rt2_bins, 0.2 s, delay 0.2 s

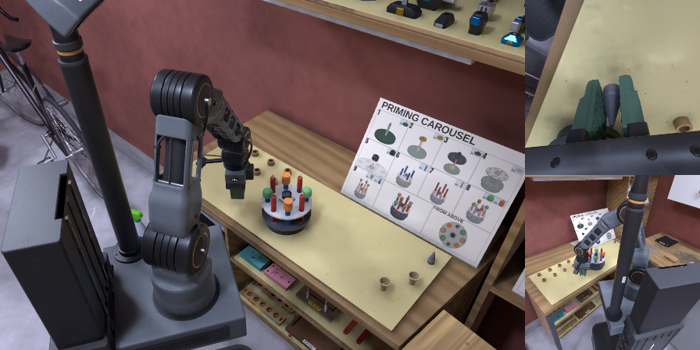R 250 285 53, 0 0 -100, 29 96 0, 17. Base. Camera 79 -675 922, 19 74 -64, 97 -26 -2

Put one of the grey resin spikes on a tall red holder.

0 136 124 159 128 128 128 237 128 128 128
